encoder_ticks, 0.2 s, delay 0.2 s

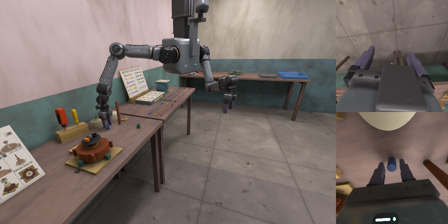R joints 75 135 -146 84 -23 16 21, -199 -661 839, 0 0 -100, -37 93 0, 42. L joints 24 -10 -40 89 19 -115 27, 461 -44 949, 0 0 -100, 7 -100 0, 94. Torso joints 487. Base. Camera 890 -1097 1374, -65 66 -38, 72 70 -3
2900,3588,382,3009,1783,2228,2292,42,2321,1934,1595,3066,2262,738,2356,94,487,0,0,2048

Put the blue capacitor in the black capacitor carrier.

2901,3588,380,3009,1783,2227,2292,2,2321,1935,1595,3066,2262,738,2356,94,487,0,0,2048
